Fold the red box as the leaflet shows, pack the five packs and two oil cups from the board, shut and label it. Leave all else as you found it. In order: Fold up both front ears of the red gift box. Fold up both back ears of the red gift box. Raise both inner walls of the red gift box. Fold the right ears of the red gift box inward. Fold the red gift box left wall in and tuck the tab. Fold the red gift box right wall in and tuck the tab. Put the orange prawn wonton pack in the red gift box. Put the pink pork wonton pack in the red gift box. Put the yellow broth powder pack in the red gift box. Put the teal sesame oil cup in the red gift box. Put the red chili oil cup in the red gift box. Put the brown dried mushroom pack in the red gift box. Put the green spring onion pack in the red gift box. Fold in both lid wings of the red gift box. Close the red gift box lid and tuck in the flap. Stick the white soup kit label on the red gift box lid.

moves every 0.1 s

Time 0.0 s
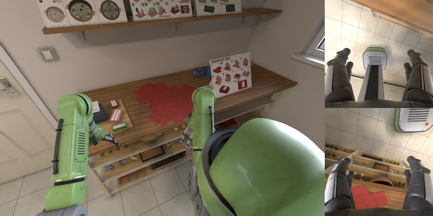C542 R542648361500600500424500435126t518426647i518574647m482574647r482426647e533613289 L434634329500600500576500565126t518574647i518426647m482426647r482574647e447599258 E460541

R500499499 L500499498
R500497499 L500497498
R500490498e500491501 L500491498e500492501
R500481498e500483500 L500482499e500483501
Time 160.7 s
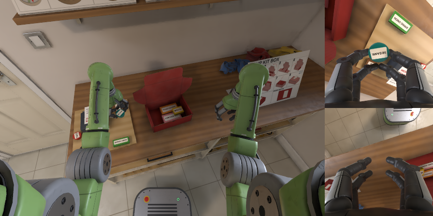C555 R576643337501600500400501499032t518476646i518524647m482524647r482476647e558608268 L444649347499600502431500428035t518525646i518474646m482493641r482507641e451606269 E500555

L555501472499479499500
L557503490499476499500
L559503506499475499500
L561503519499474499500
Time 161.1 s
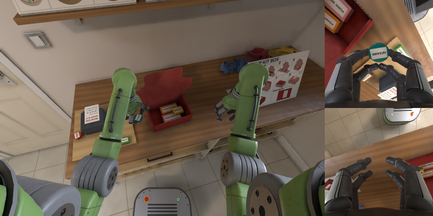C555 R576642338501600500400501499032t518476646i518524647m482524647r482476647e558608268 L470649340499600501460500408035t518525646i518474646m482493641r482507641e457606267 E500555

L562503525500473499500
L563502528500473499500
L563502528501473499500
L562501527501473499500
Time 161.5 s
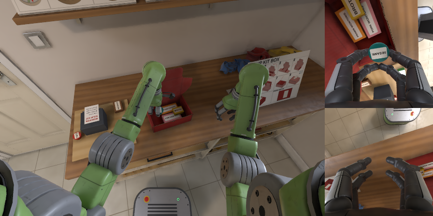C556 R576643337501600500400501499032t518476646i518524647m482524647r482476647e557608267 L495651351498600499496499400035t518525646i518474646m482493641r482507641e467599280 E500555

L560503526502474499500
L554507523502477498500
L544513519502480498500
L528515513502487499500
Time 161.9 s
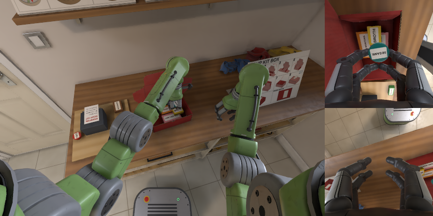C556 R576643337501600500400501499032t518476646i518524647m482524647r482476647e557608267 L516654361499600499529499404035t518525646i518474646m482493641r482507641e480593293 E500555

L515515506502493499500
L505509501
L500504499501499499500
R499499498 L499500499
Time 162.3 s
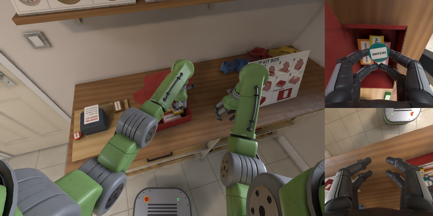C556 R576643337501600500400501499032t518476646i518524647m482524647r482476647e557608267 L521658363499600500535500406035t518525646i518474646m482493641r482507641e482593295 E500555

hold
L500500500
L499507501
L498515503
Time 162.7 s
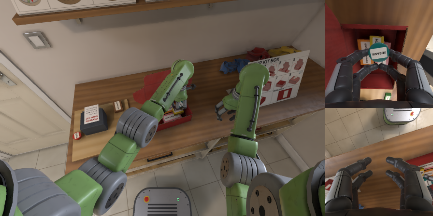C555 R576643337500600500400500499032t518476646i518524647m482524647r482476647e557608267 L521659363499600500535500406035t518525646i518474646m482493641r482507641e483594296 E500555

L497523504
L498525504
L498521501
L499512500t500489497i500516496
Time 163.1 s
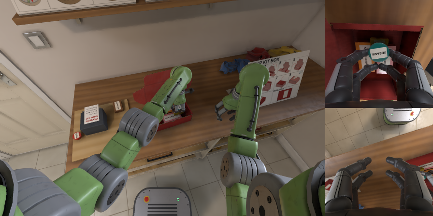C556 R576643337500600500400500499032t518476646i518524647m482524647r482476647e557608267 L520669365499600500535500406035t518525646i518474646m482493641r482507641e483597298 E500555

L498505499t500496499i500506499m500501500r500499500
Lt500501500i500499500m500499500r500501500
Lt500501500i500499500
Lt500502500i500499500m500498500r500502500
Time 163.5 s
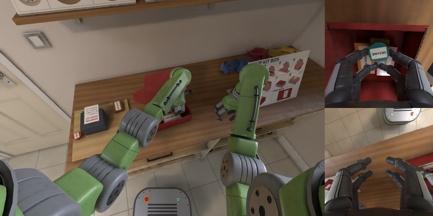C555 R576643337500600500400500499032t518476646i518524647m482524647r482476647e557608267 L520670365499600500535500406039t518527647i518472647m482492641r482508641e483598298 E500555

Li500498499m500497500r500503500
Lt500505500i500495500m500491502r500509502
Lt500507500i500492500m500481504r500519504
Lt500505500i500495500m500481504r500519504
